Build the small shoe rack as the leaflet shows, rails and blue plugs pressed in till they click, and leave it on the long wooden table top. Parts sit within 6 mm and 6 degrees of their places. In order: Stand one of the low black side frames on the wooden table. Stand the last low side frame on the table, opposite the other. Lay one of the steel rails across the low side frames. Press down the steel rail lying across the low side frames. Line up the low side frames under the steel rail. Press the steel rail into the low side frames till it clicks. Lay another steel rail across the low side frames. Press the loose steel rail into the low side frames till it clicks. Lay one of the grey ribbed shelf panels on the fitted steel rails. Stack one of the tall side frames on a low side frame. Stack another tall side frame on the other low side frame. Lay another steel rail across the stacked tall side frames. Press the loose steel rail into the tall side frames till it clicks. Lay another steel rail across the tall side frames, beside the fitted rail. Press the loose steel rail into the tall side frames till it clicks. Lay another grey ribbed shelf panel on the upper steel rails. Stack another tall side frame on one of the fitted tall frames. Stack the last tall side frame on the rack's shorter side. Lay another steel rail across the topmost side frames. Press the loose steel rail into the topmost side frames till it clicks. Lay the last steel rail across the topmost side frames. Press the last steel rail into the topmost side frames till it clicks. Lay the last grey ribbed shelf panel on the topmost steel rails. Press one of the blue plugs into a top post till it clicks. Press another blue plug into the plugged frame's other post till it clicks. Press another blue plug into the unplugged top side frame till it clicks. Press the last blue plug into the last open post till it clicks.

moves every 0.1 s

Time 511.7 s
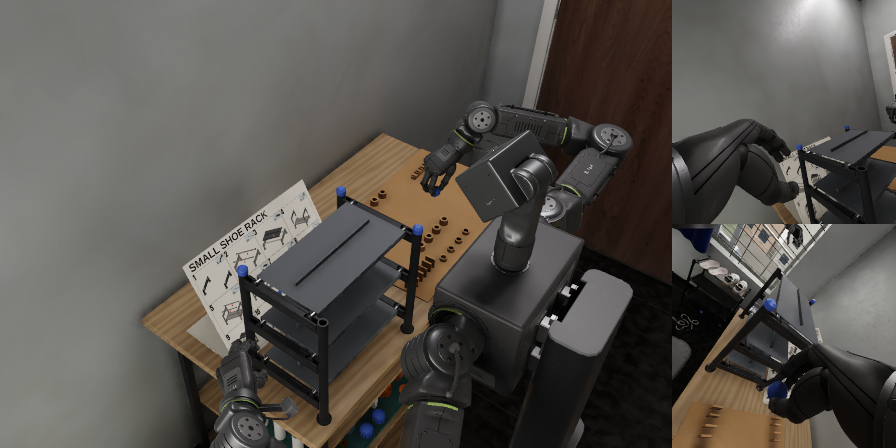C543 R562770572492600505416496446016t512525604i520554605m504554605r492536547l482535542e657739570 L470750429527566570550552431031t508482604i518439605m504438605r492466556l482467550e529761353

R464471444495492496500i498491497
R464475443496492497500
R463478442496493497500i498490497
R463482441497493497500t502519494m500492497e435499526
R463484440498494497500i499489497e429494522
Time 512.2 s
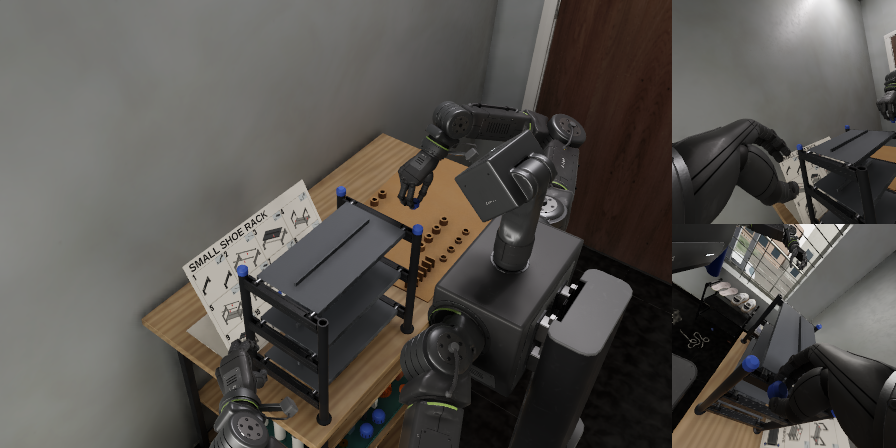C543 R546760548497600499422498438016t512525604i520554605m504554605r492536547l482535542e634741583 L469750430527566570550552431031t508482604i518439605m504438605r492466556l482467550e530761353

R463487439499495498500t502520493
R463489439499496499500t502519494
R463490439499496499500t502517494i498490496m500493497
R463491439499496500500t502515495i498491497
R463492438499496500500t502514496m501494498e422483488
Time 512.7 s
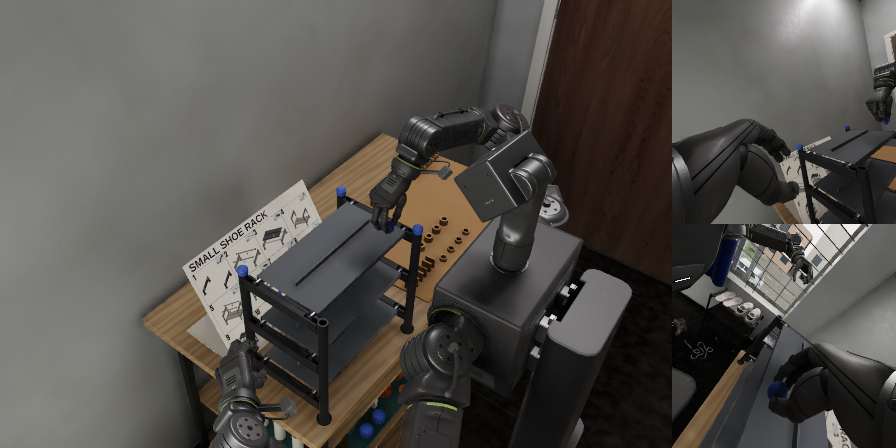C543 R530756522501600499426500433016t512525604i520554605m504554605r492536547l482535542e601737587 L469750429527566570550552431031t508482604i518439605m504438605r492466556l482467550e529761353

R463493438500496501500i498492498e425480481
R463495438500496501500
R463496439500497501500t502515495
R463498439499497501500
R462499439499497501500t502513496m499495498
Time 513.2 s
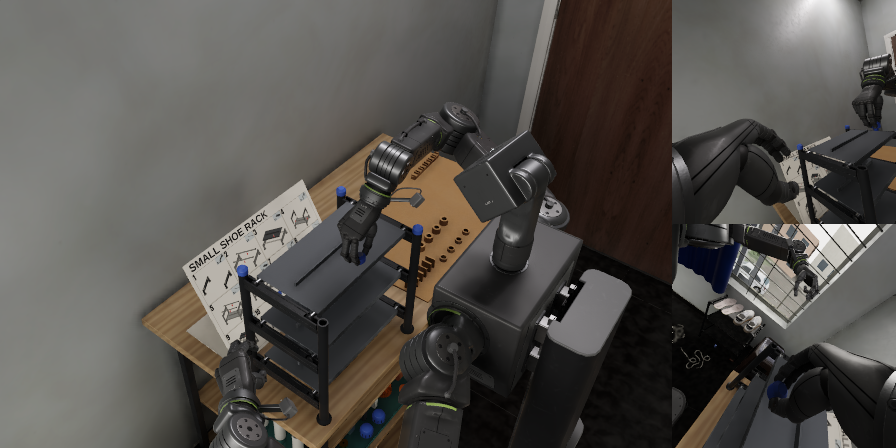C543 R513754496501600499430500429017t512525604i520554606m506554605r492536547l482535542e570729577 L469750429527566570550552431031t508482604i518439605m504438605r492466556l482467550e530761353

R462503440499497501500e444490455
R463506441499497501500e450493454
R468511448499497501500
R474516456499497502500
R481521470
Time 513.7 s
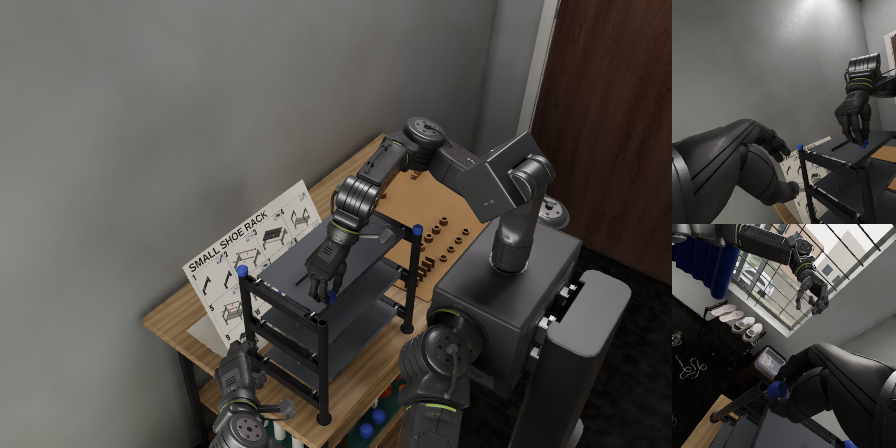C543 R499758473501600499433500426017t512525604i520554606m505554605r492536547l482535542e549727558 L469750429527566570550552431031t508482604i518439605m504438605r492466556l482467550e530762353

R488522481499498502500
R494516492
R499508497
hold
hold
hold
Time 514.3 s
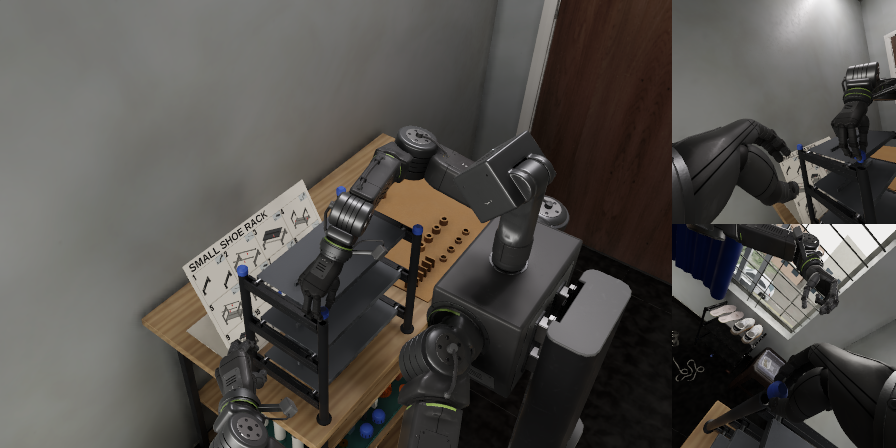C543 R496763470500600498434499425017t512525604i520554606m505554605r492536547l482535542e545730555 L469750429527566570550552431031t508482604i518439605m504438605r492466556l482467550e530762353

hold
hold
R502500501
hold
hold
R502499501
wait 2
R502502501
R502506501
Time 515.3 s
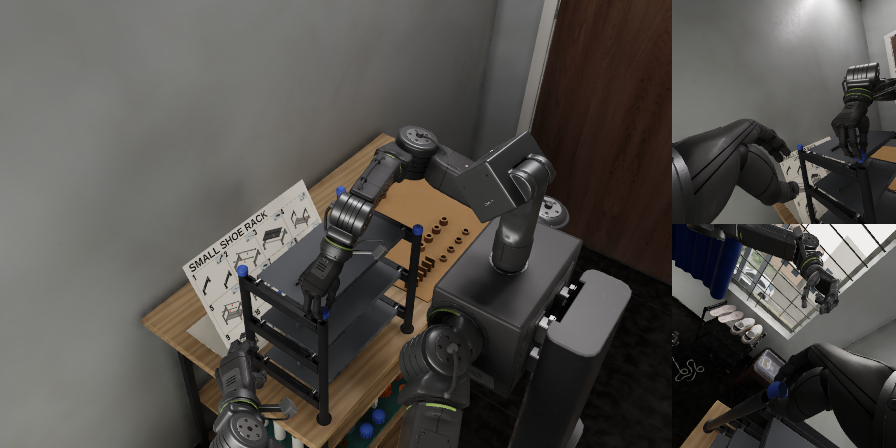C543 R496763470500600498434499425017t512525604i520554606m505554605r492536547l482535542e545730555 L469750429527566570550552431031t508482604i518439605m504438605r492466556l482467550e530762353

R502508501
R502507500
R502506500
R502506500
R502505500t501514496m501494498
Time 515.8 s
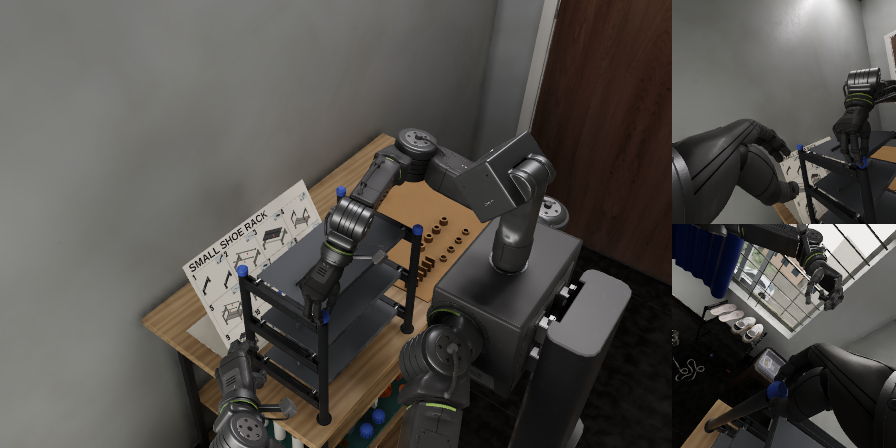C543 R496767470500600498434499425017t512525604i520554606m505554605r492536547l482535542e545732555 L469750429527566570550552431031t508482604i518439605m504438605r492466556l482467550e530762353

R501504501
hold
R502501501t501511497i499493498m500495498
Rt501509498i499494498m500497499
hold
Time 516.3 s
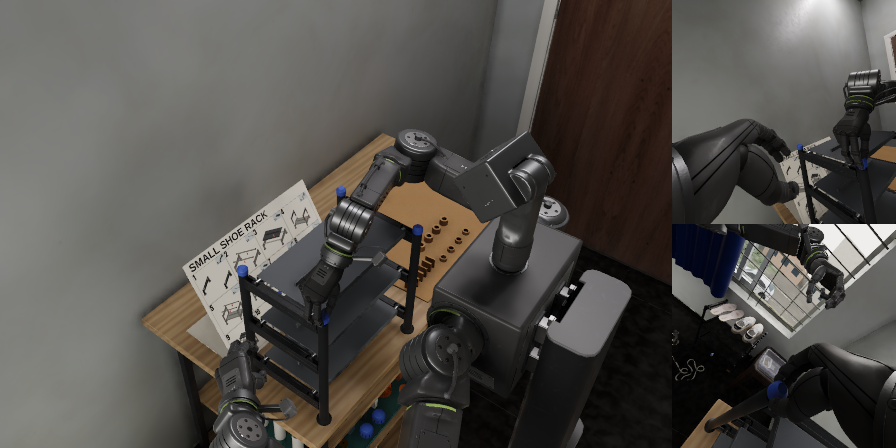C543 R496767470500600498434499425017t512525604i520554605m506554605r492536547l482535542e545733555 L469750429527566570550552431031t508482604i518439605m504438605r492466556l482467550e530762353

Rm500496498
Rt501511497i499493498m499495498
R502502500t502514495i499491497m499493497
R502504500t502515495
R501506500t502513496m500494498
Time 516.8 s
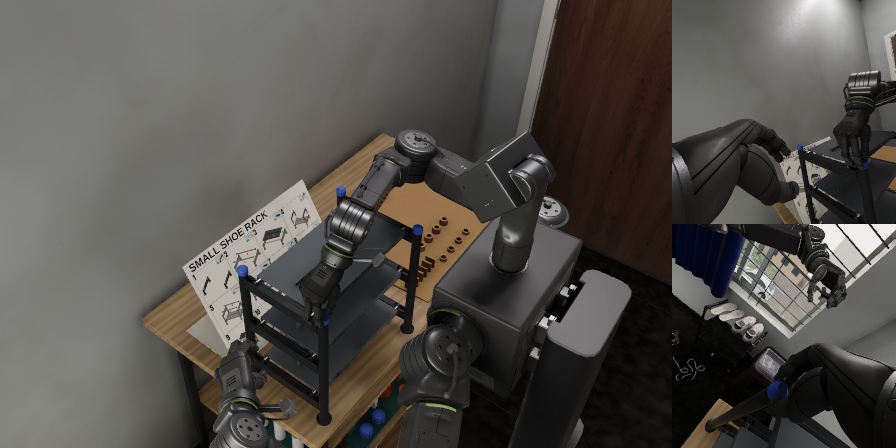C543 R496768470500600498434499425016t512525604i521554605m505554605r492536547l482535542e545733555 L469750429527566570550552431031t508482604i518439605m504438605r492466556l482467550e530762353

R501506500t502515495i498491497m500493497
R502507500t502517494i498490497m500492497
R502508501t503520493i498489497m500491497
R502509501t503522492i498488496m500490497
Rt504523491i497487496m500489496
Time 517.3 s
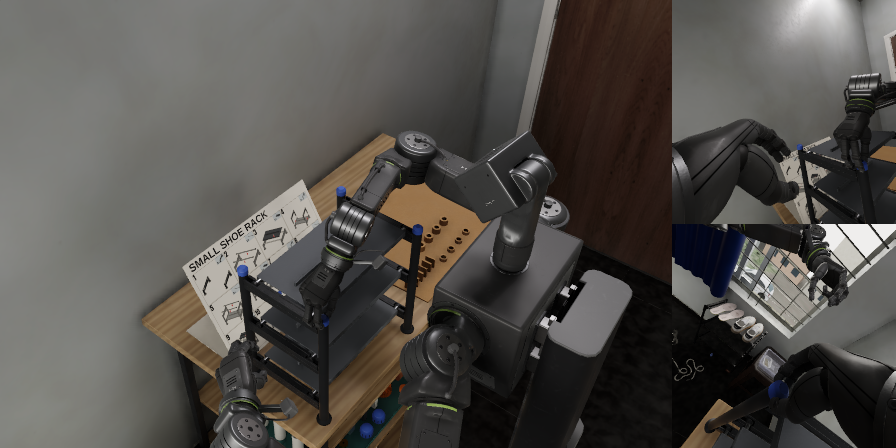C543 R496770470499600498434498425015t512526604i521554605m505554604r492536547l482535542e545734556 L469750429527566570550552431031t508482604i518439605m504438605r492466556l482467550e530762353

R501506501
R501502501500500499500i498488496
R501499501
R501497500
R502496500t503520493i497489497m499490496
R502495500t502519493i497490497m499491496
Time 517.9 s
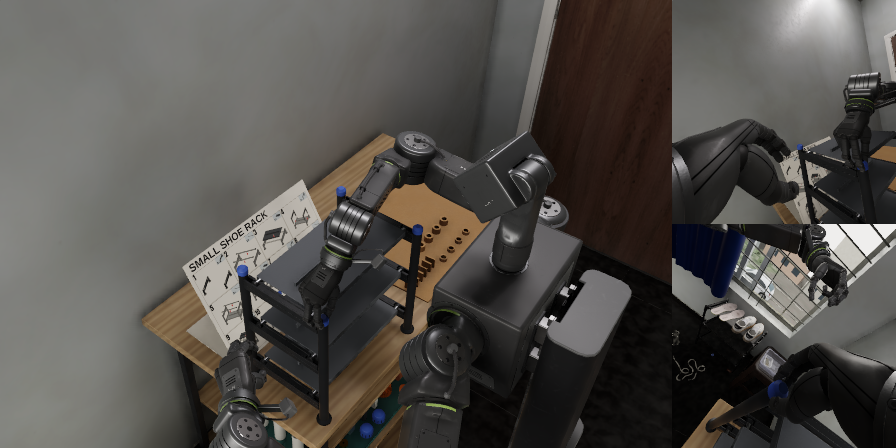C543 R496769470500600498434499425016t512526604i521554605m505554605r492536547l482535542e545734555 L469750429527566570550552431031t508482604i518439605m504438605r492466556l482467550e529762353

R502495500t502517494
Rt502516495i498491497m500492497
Rt502515495m500493497
R502497500t502514496i499492498
Ri499493498m500494498
hold
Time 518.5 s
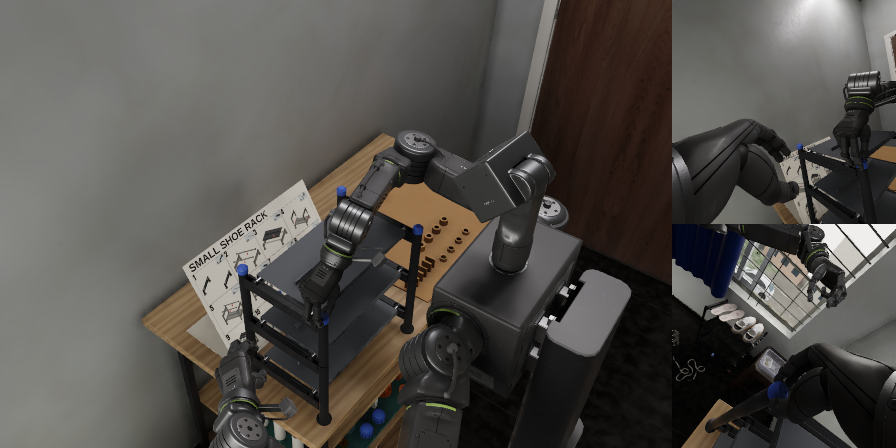C543 R496768470500600498434499425017t511525604i520554605m505554605r492536547l482535542e545734555 L469750429527566570550552431031t508482604i518439605m504438605r492466556l482467550e530762353

Rt503516495
R502499500t502515496
R502500500t502514496e500496499
R502501500t502513496
R502502500i499494498m501495498
R502502500t502512496
hold
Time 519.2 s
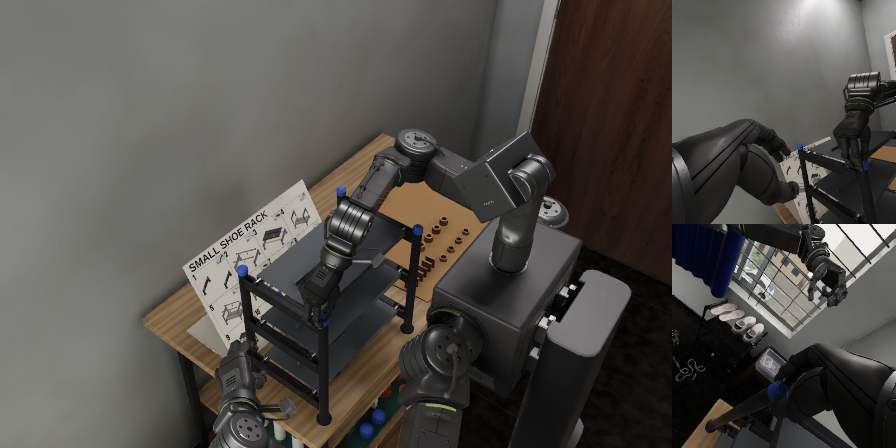C543 R496769470500600498434499425017t512525604i520554605m505554605r492536547l482535542e545733556 L469750429527566570550552431031t508482604i518439605m504438605r492466556l482467550e530762353

Rt501509497i499495498m500496498
Rt501511497i499494498m500495498
Rt502513496i499493498m499494497
Rt502516495i498491498m499493497
Rt502517494m500492497
Rt501509498i499495499m500496499
Rt500499500i501500500m501500500
Ri501501500m500501500
Rt500498500i500502500m500502500
Rt500498500i500502500m500502500
Rt500497500i500503500m500503500
Rt500492500i500508500m500508500r500500502l500499503
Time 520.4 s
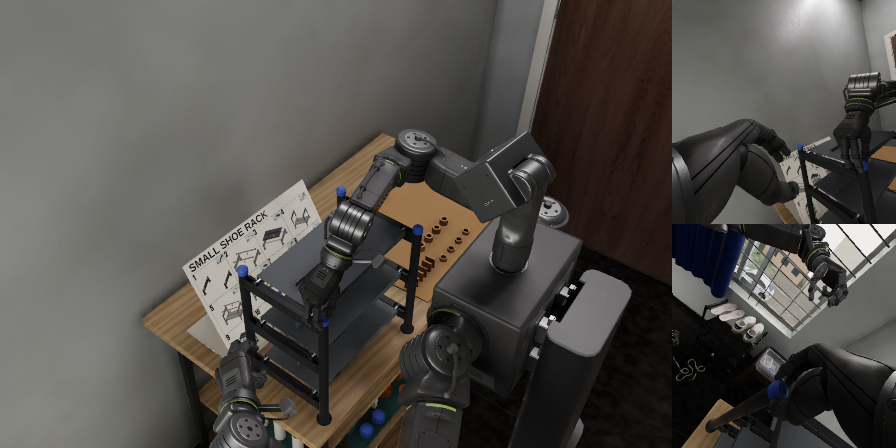C543 R496769470500600498434499425023t512522604i521557606m505557605r492536547l482535542e545733556 L469750429527566570550552431031t508482604i518439605m504438605r492466556l482467550e530762353

Rt501492500i499507500r500499503
Rr500498506l501498505
Rl500499502
Rr500500503
Rr500500502l500500501
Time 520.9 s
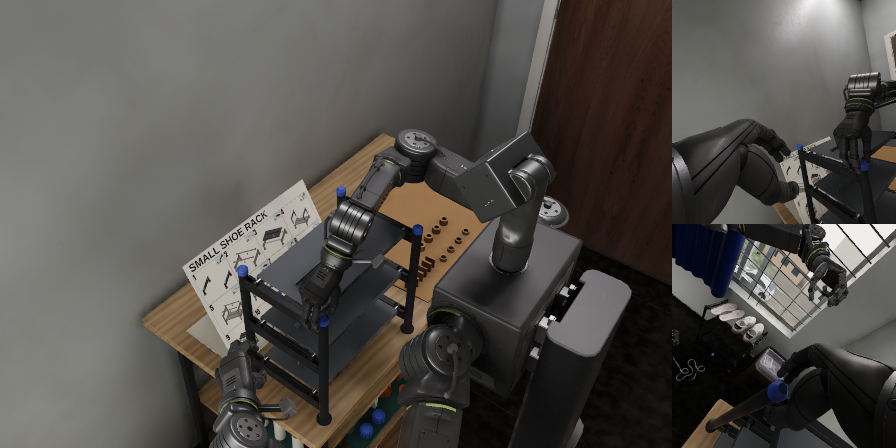C543 R496769470500600498434499425038t513514604i520564606m505564605r492534554l482533547e545733556 L469750429527566570550552431031t508482604i518439605m504438605r492466556l482467550e530762353

Rr500500502
hold
Rl500500501
Rr500500501l500500501
Rl500500501
Rl501500502
R503498500t500497500i500503499m500503500
R507490500t500492500i500508499m500509500
R514481499t500487500i500514500m500514500
R526472497t500486500i500513500m500513500
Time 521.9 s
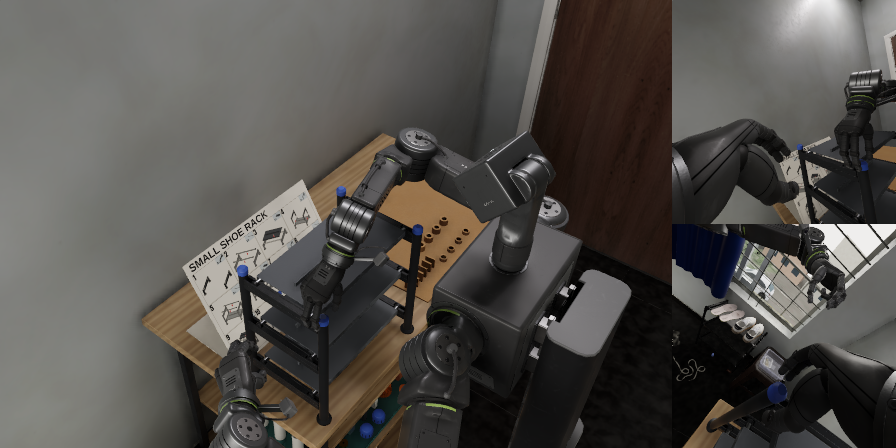C543 R498767470500600498434499425052t513507604i520572605m505572605r492534556l482533550e546732556 L469750429527566570550552431031t508482604i518439605m504438605r492466556l482467550e530762353

R538467495
R547467494t500495500
R553468493
R555471493
R555473493e515467502
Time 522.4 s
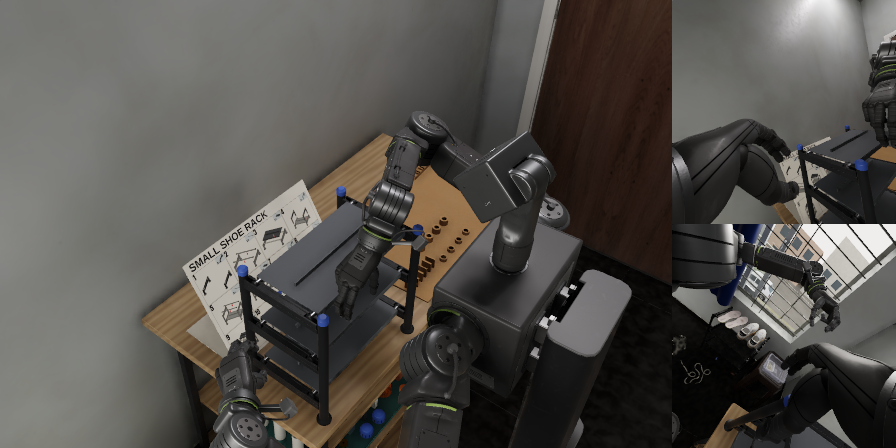C543 R516753467500600498434498425070t512498604i520580605m505580605r492534556l482533550e550722558 L469750429527566570550552431031t508482604i518439605m504438605r492466556l482467550e530762353

R549478494e518463501
R540483495e517467500
R526489497
hold
R505498500
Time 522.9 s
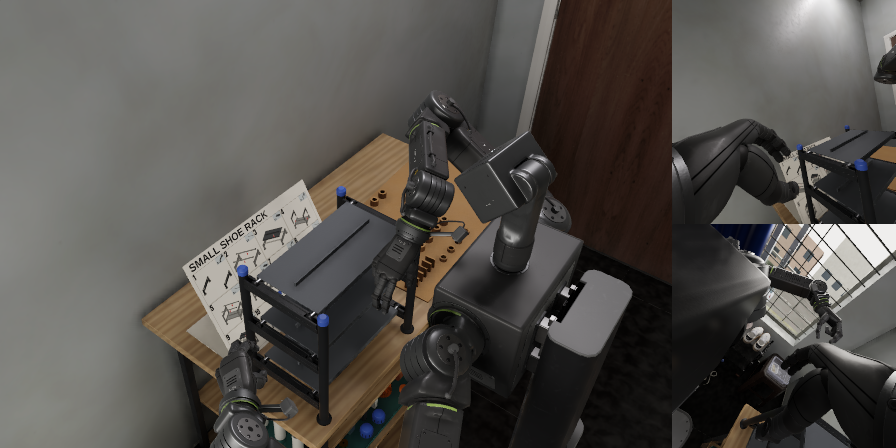C543 R531747465500600498434498425070t512498604i520580605m505580605r492534556l482533550e556711559 L469750429527566570550552431031t508482604i518439605m504438605r492466556l482467550e529762353

hold
hold
hold
hold
hold
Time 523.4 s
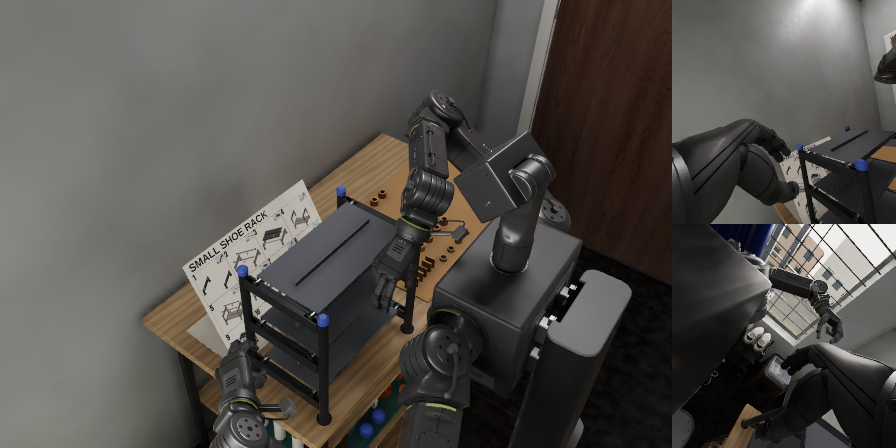C543 R531747465500600498434499425070t512498604i520580605m505580605r492534556l482533550e556711559 L469750429527566570550552431031t508482604i518439605m504438605r492466556l482467550e530762353

R502499500
hold
hold
hold
R502500500
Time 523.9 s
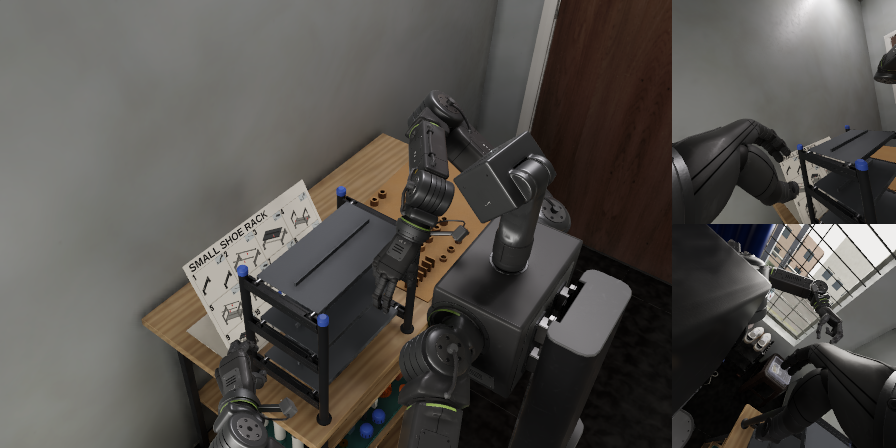C543 R531746465500600498434499425070t512498604i520580605m505580605r492534556l482533550e556711559 L469750429527566570550552431031t508482604i518439605m504438605r492466556l482467550e529762353

hold
hold
hold
hold
hold
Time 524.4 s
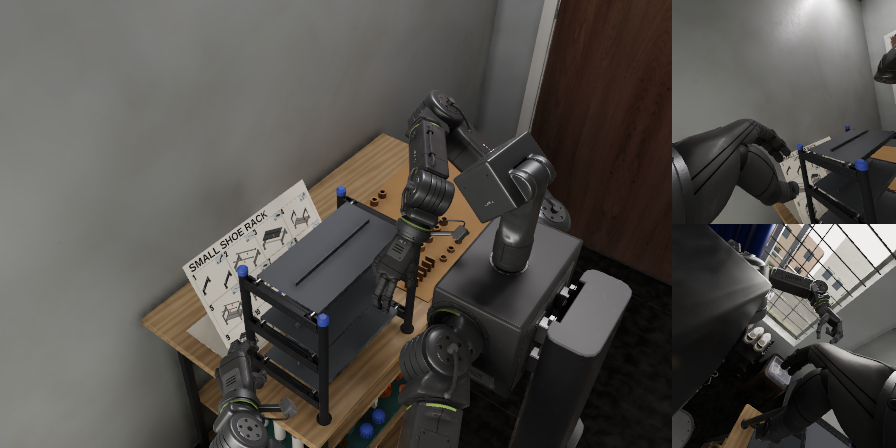C543 R531746465500600498434499425070t512498604i520580605m505580605r492534556l482533550e556711559 L469750429527566570550552431031t508482604i518439605m504438605r492466556l482467550e529762353

done
